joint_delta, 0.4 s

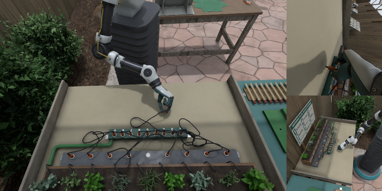R joints -15 29 97 -19 -38 -3, 407 -486 43, 21 -72 -66, 96 28 0, 3, tips 15 34 124, 16 59 125, 7 44 64, -10 43 57, -22 41 52. Torso joints 455. Base. Camera 490 -871 758, -27 50 -83, 91 42 -4

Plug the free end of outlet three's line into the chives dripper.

R503492482488516506497t500507498i501493498m500500500r500500499l500500500 B500500500
